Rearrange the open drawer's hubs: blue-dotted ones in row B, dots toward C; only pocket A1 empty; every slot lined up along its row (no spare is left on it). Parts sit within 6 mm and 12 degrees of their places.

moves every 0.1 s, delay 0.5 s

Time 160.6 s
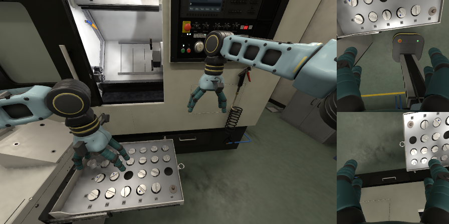C532 R538556351500600500400500503112t519434631i519566631m481566631r481434631e574517285 L449580304500600500600500497112t519566631i519434631m481434631r481566631e387528261 E502532

B546531517
B541528515
B536525513
B530520511
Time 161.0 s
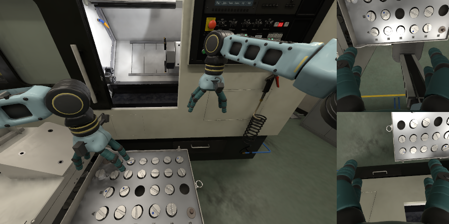C532 R538556350500600500400500503112t519434631i519566631m481566631r481434631e574517284 L449580304500600500600500497112t519566631i519434631m481434631r481566631e387528260 E502532

B523515509
B516511506
B508506503
hold
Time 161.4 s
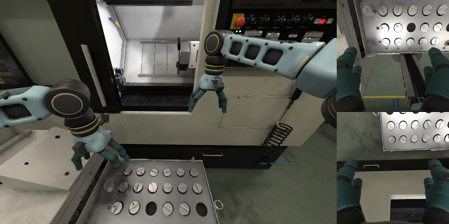C532 R538556350500600500400500503112t519434631i519566631m481566631r481434631e575516283 L450580304500600499600500497112t519566631i519434631m481434631r481566631e387528260 E502532

hold
hold
hold
hold
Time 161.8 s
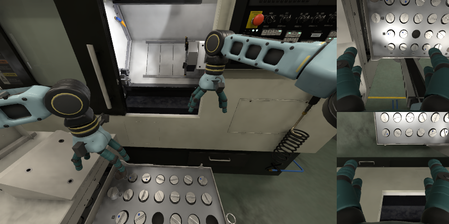C532 R539556350500600500400500503112t519434631i519566631m481566631r481434631e575516283 L450580303500600499600500497112t519566631i519434631m481434631r481566631e387528259 E502532

hold
hold
hold
hold
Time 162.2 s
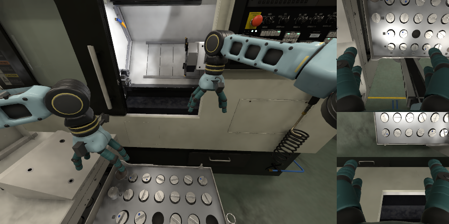C532 R538556350500600500400500502112t519434631i519566631m481566631r481434631e574517285 L449580304500600500600500497112t519566631i519434631m481434631r481566631e386528261 E502532

hold
hold
E500502
E499519
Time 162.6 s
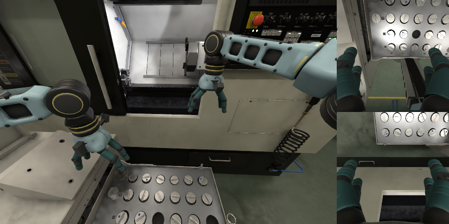C532 R538556350500600500400500503112t519434631i519566631m481566631r481434631e574517284 L449580304500600500600500497112t519566631i519434631m481434631r481566631e387528261 E502532

E497548
E495578
E493596
E493594
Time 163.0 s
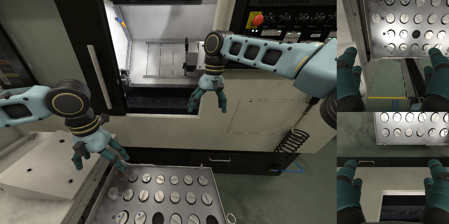C532 R538556350500600500400500503112t519434631i519566631m481566631r481434631e574517284 L449580304500600500600500497112t519566631i519434631m481434631r481566631e387528261 E502532

E495571
hold
hold
hold
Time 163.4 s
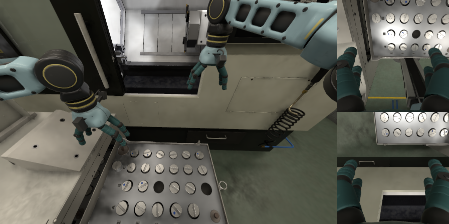C548 R536551354500600500400500501112t519434631i519566631m481566631r481434631e573511288 L448574306500600500600500499112t519566631i519434631m481434631r481566631e386522261 E501548

hold
hold
hold
hold
